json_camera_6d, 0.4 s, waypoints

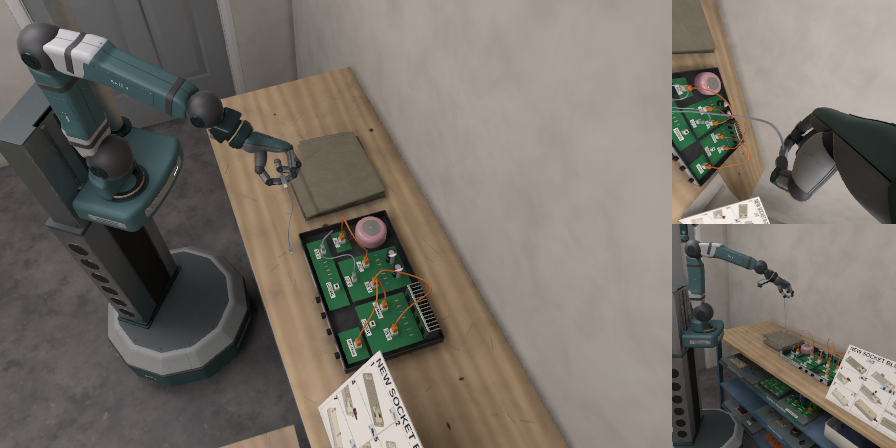R -113 -88 1223, 28 92 28, 92 -34 19, 2, tips 17 34 106, 19 57 108, 7 45 63. Base. Camera 1410, 0 -55 -83
{"arm": {"position": [-0.113, -0.088, 1.223], "rotation": [-0.275, -0.205, 0.939, 0.920, -0.341, 0.195], "gripper": 0.002, "thumb": [0.017, 0.034, 0.106], "index": [0.019, 0.057, 0.108], "middle": [0.007, 0.045, 0.063]}, "base": [0.000, 0.000, 0.000]}

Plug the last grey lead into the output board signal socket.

{"arm": {"position": [-0.107, 0.001, 1.173], "rotation": [-0.190, -0.188, 0.963, 0.965, -0.215, 0.149], "gripper": 0.000, "thumb": [0.021, 0.054, 0.094], "index": [0.022, 0.038, 0.094], "middle": [0.007, 0.045, 0.063]}, "base": [0.000, 0.000, 0.000]}
